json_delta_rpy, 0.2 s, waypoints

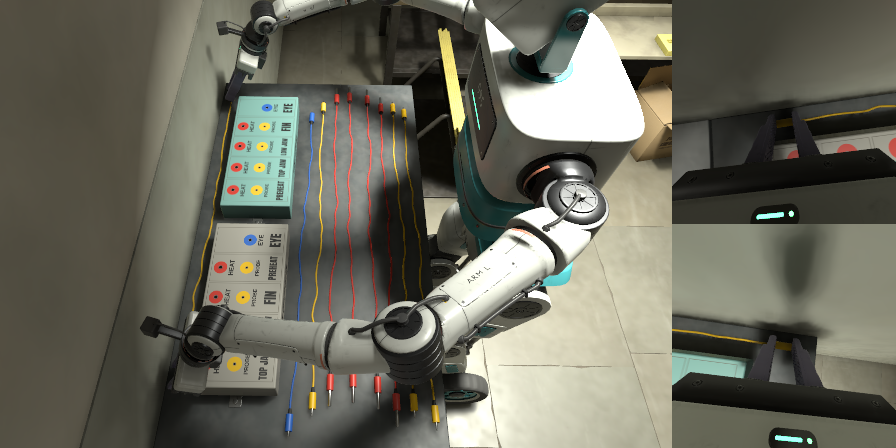R 697 -395 25, 46 1 -89, 2 -100 0, 29. L 688 392 25, 44 1 -90, 1 -100 0, 29. Base. Camera 385 662 971, 1 -55 -83, -100 -3 1

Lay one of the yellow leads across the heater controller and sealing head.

{"right": {"position": {"x": 0.0, "y": -1.0, "z": -1.0}, "rotation": {"roll": -0.1, "pitch": 0.1, "yaw": 0.0}, "grip": 0.15}, "left": {"position": {"x": 0.0, "y": 0.0, "z": -0.5}, "rotation": {"roll": 0.1, "pitch": 0.2, "yaw": 0.0}, "grip": 0.00}, "base": {"forward": -0.1, "left": 0.0, "turn_left": 0.0}}
